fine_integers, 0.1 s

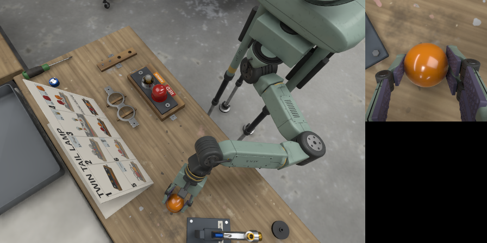R 810 143 894, 54 13 -83, 24 -97 0, 54. Camera 917 151 1714, -37 -23 -90, -71 69 11
81001,14337,89382,-29220,-3501,-8809,5426

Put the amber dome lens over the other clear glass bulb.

80698,14240,90682,-29216,-3488,-8805,4432
